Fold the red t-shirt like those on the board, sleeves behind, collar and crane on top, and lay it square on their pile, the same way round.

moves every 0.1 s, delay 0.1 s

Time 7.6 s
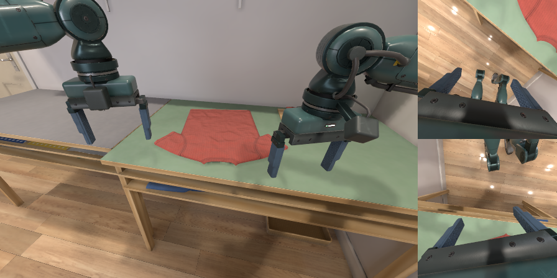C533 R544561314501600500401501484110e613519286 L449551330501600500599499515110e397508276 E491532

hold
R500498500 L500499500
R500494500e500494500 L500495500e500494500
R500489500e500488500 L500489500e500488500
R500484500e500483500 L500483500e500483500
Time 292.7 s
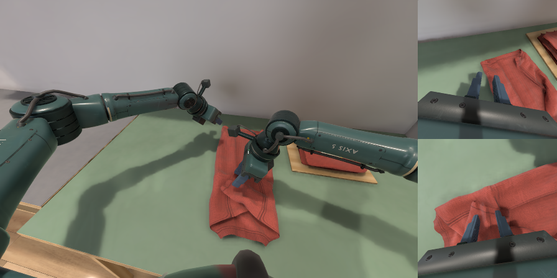C539 R518603329465593511527498596035e602550283 L506594393547572551573500432025e421545319 E511539

R506489504502507502500
R507489505502507502500
R509489506503508503500
R511489507503509503500
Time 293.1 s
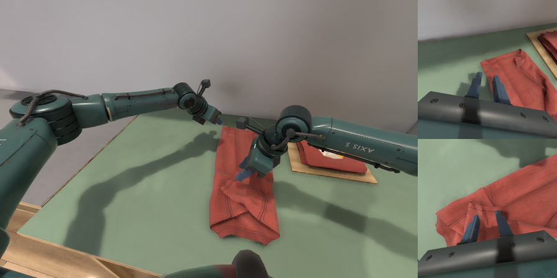C539 R521598331463591519538496593035e606549281 L506594393547572551573500432025e421545319 E511539

R511490508503508503500
R512490509502508503500
R514491511502509503500
R515491512503509503500
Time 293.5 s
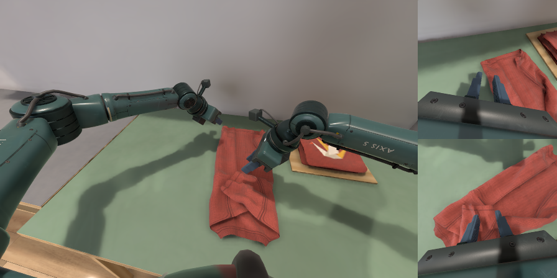C539 R527593335462588527550495587035e610548277 L506594393547572551573500432025e421545319 E511539

R515492513503509503500e507496493
R516493514503509503500e508496492
R517495516503509503500e507497493
R517495517503509504500e506502493
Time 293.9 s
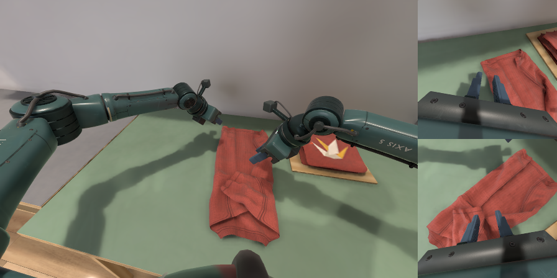C539 R534590342462585536561494579035e613546274 L506593393547572551573500432025e421545319 E511539

R518496519503509503500e504502495
R518497520503509503500
R517499520503509503500
R517499521503510503500
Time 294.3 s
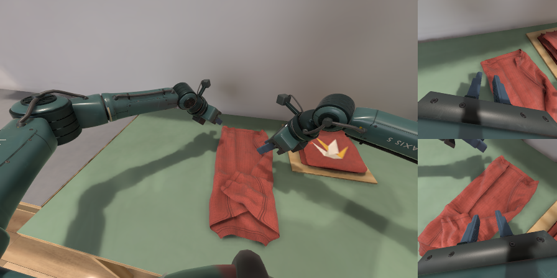C539 R541589350463581545572494569035e615548272 L506594393547572551573500432025e421545319 E511539

R517499522503510503500
R517500523503509503500
R516502524502508503500
R515503524502508503500
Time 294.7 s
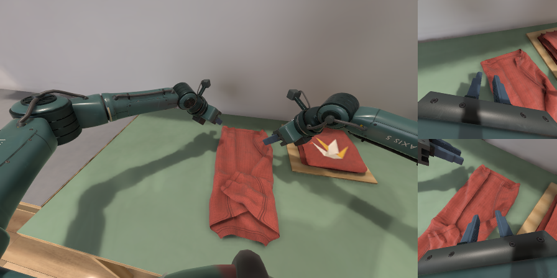C539 R548589361466578553581495559035e614549272 L506594393547572551573500432025e421545319 E511539

R514504524503509503500
R513504523503509503500
R512504523503508503500
R511505523503508502500
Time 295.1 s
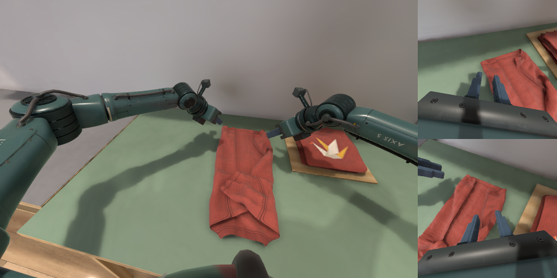C539 R554591371470574560588497548035e612551274 L506594393547572551573500432025e421545319 E511539

R510505522502507502500
R510505521502507503500
R508505519503507503500
R507504516503507502500
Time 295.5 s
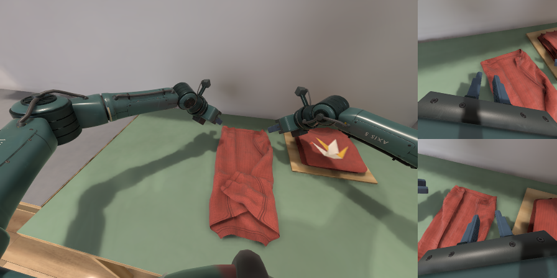C539 R558593380474571566593500538035e609554278 L506594393547572551573500432025e421545319 E511539

R504502509
hold
R500500500
hold
R499500501
